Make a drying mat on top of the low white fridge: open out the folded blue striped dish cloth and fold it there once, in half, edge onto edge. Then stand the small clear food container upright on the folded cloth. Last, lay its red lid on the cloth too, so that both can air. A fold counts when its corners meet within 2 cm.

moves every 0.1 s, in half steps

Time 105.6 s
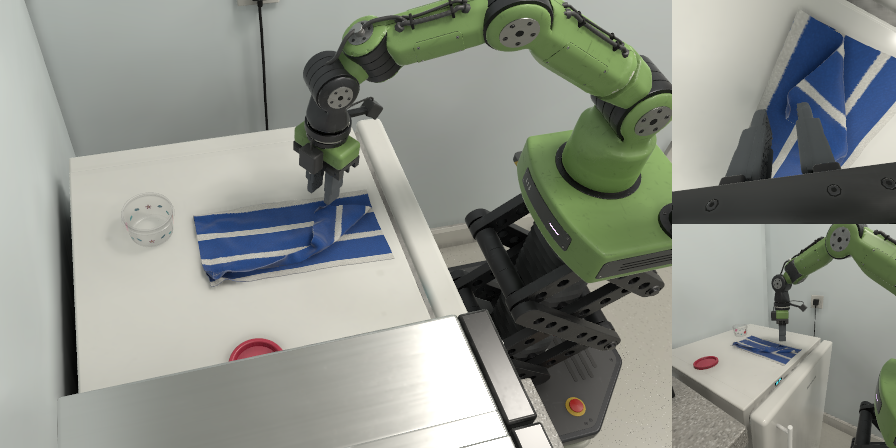C551 R506711435500600500574500432026e563623442

R501534491501530502500
R500532496501522502500
R501524497
R501512502
R501502502498500501500
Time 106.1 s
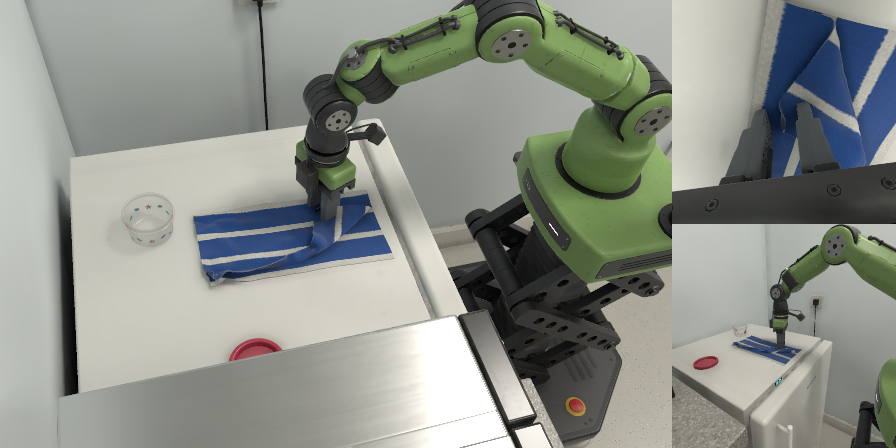C551 R506718433500600501562501422026e562626440

hold
R503496501500500500490
R503496501500500500490
R501498502500500500474
hold
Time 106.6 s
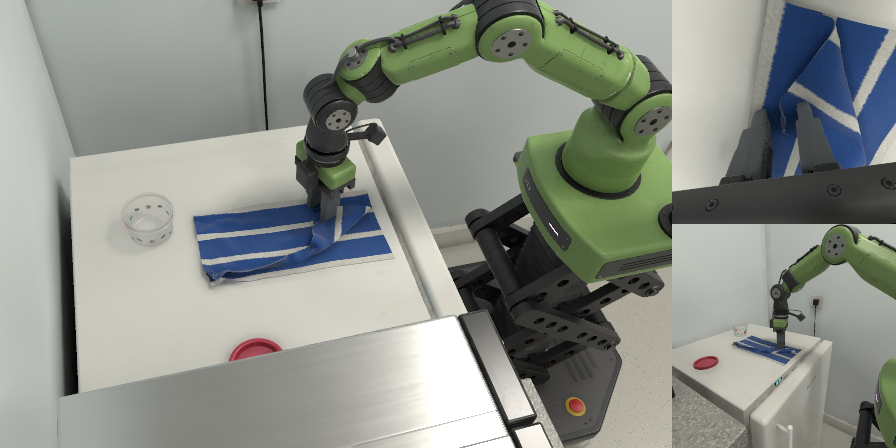C551 R506718433500600500562500422021e561626441

hold
hold
hold
hold
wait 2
R507476497501498502500
